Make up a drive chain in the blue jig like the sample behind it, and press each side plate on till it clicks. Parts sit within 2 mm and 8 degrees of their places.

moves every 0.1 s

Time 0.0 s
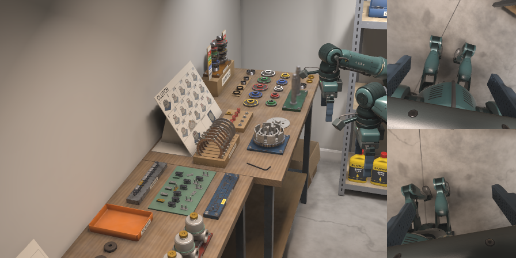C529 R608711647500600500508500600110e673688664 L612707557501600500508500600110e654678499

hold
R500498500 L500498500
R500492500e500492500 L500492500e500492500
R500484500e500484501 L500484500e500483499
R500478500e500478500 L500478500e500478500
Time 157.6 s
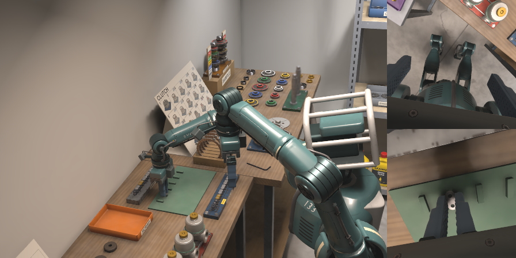C529 R459782636500600500533500594012e530712655 L516697537501600500495500600110e565668486

R500493500
R501486499500501500500
R505483496500507500500
R512485493500514500500
R522490489500525500500
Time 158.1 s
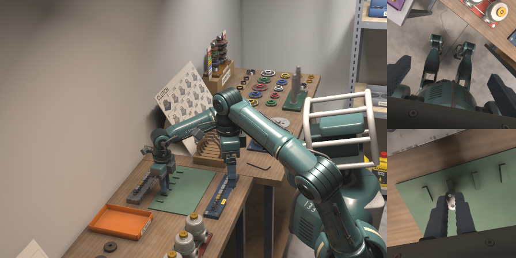C529 R461776635500600500543500590012e532708655 L516697537501600500495500600110e565668486

R531496484500534500500e520486512
R538500480500542499500e522485512
R542500478499548499500e523482509
R544500477499551500500e524480505
R544500477500550500500e523482504
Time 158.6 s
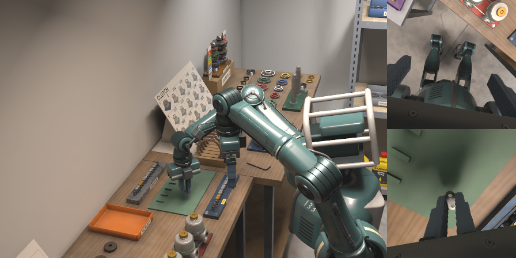C529 R479775626499600500591500541012e544699661 L516697537501600500495500600110e565668486

R540500479500546499500e518491506
R535500481500540499500e515493505
R526500486499530499500
R516499491499520499500
R508500496500510500500
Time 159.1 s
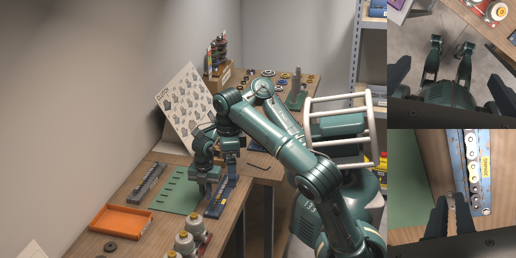C529 R499775617500600500595500469012e552694663 L516697537501600500495500600110e565668486

hold
hold
hold
hold
R503500499
R507500497500501500500
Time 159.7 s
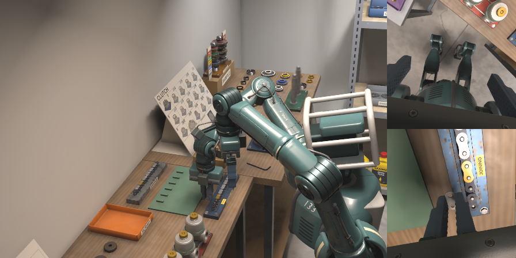C529 R500775617500600501594500466012e552693662 L516697537501600500495500600110e565668486

R511499495
R514500495
R513501495
R509501496500501499500
R504502498
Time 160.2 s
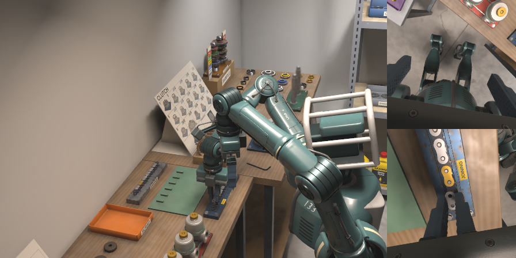C529 R506775615500600501594501465012e555692663 L516697537501600500495500600110e565668486

R502503499500500500500
R501504500
R500504500
R500504500
hold
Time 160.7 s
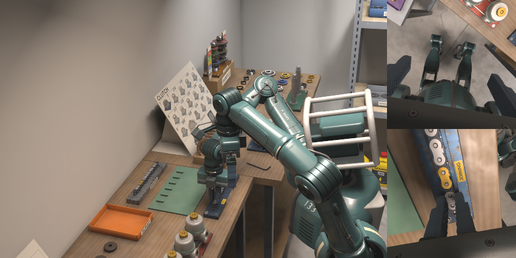C529 R506777614500600501594500465012e554693663 L516697537501600500495500600110e565668486

R500501500
hold
hold
R500500500500500500510
R500500500500500500507
hold
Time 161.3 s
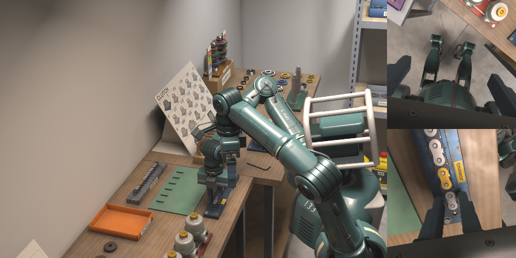C529 R506777614500600501594500465019e554693663 L516697537501600500495500600110e565668486

hold
R500498500
R500495500
R500494500
R500496500
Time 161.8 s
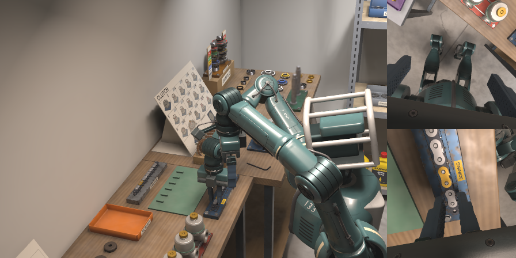C529 R506776614500600501594500465019e555692663 L516697537501600500495500600110e565668486

hold
hold
R500500500500499500490
hold
R500500500500500500500
hold
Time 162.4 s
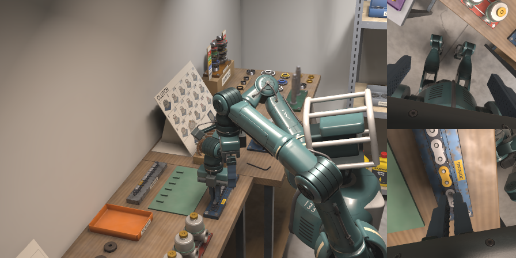C529 R506775614500600501594500466008e555692663 L516697537501600500495500600110e565668486

R500501500
R500503501
R500505501
R501508501
R502510501
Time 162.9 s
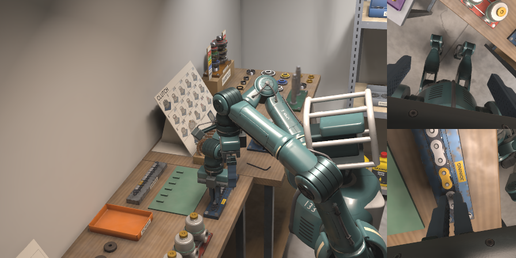C529 R506777614499600501594501465008e555693663 L516697537501600500495500600110e565668486

R502512501
R502514502
hold
hold
R503509501
R503503501
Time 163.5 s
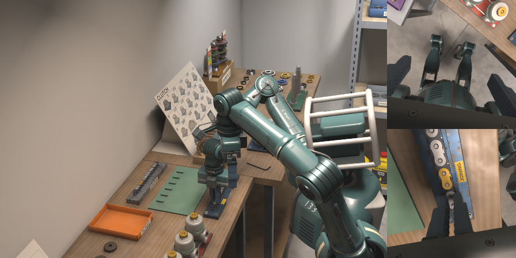C529 R506777614499600501594502465008e555693663 L516697537501600500495500600110e565668486

R503492502
R504480502500500499540
R504469500500500500540
R507465500500500500540
R509464501500500500539
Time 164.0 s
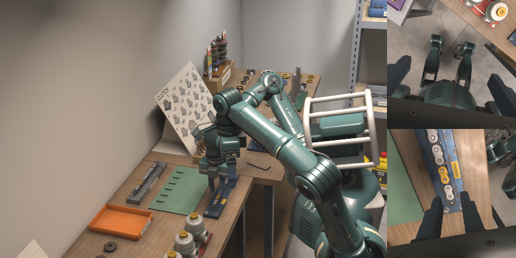C529 R508768615500600501594500465026e561690665 L516697537501600500495500600110e565668486

R511465502
R511469502
R510473502
R508480501
R506487501
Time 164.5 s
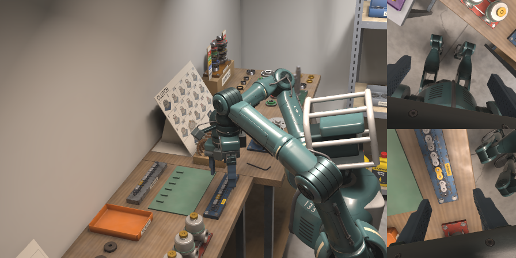C529 R514751616500600501594501465060e570688666 L516697537501600500495500600110e565668486

R503494500
R501498500
hold
hold
hold
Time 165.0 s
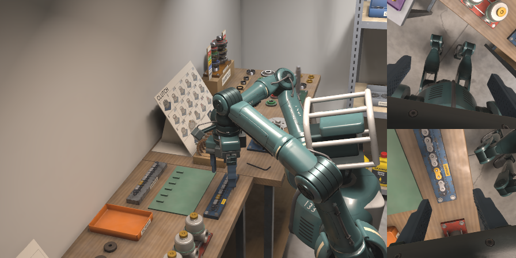C529 R515748616500600501594500465060e570688666 L516697537501600500495500600110e565668486

hold
hold
hold
hold
hold
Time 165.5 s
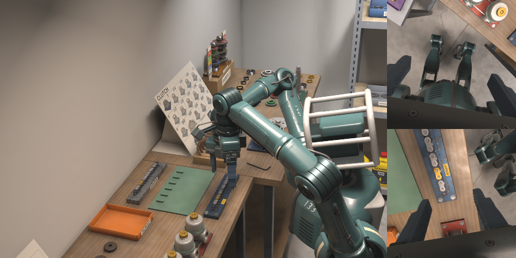C529 R515748616500600501594500465060e570688666 L516697537501600500495500600110e565668486

done
